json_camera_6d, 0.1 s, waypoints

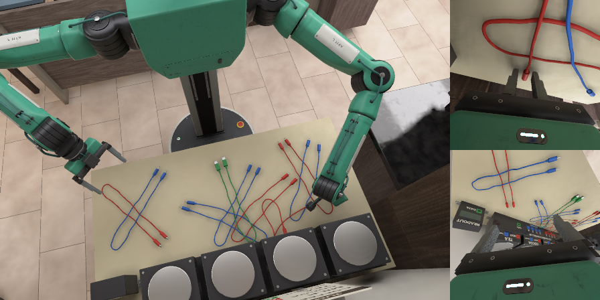R -361 77 901, 47 57 67, 51 -80 33, 110. L 426 153 1095, 48 14 86, -44 -81 38, 26. Base. Camera 1098, -4 -40 -91
{"right": {"position": [-0.361, 0.077, 0.901], "rotation": [-0.724, -0.192, 0.662, 0.509, -0.797, 0.325], "gripper": 0.110}, "left": {"position": [0.426, 0.153, 1.095], "rotation": [-0.754, 0.568, 0.330, -0.444, -0.811, 0.381], "gripper": 0.026}, "base": [0.000, 0.000, 0.000]}

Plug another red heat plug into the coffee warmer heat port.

{"right": {"position": [-0.361, 0.077, 0.901], "rotation": [-0.723, -0.196, 0.663, 0.512, -0.796, 0.322], "gripper": 0.110}, "left": {"position": [0.426, 0.154, 1.099], "rotation": [-0.755, 0.567, 0.329, -0.442, -0.811, 0.382], "gripper": 0.026}, "base": [0.001, 0.000, 0.000]}
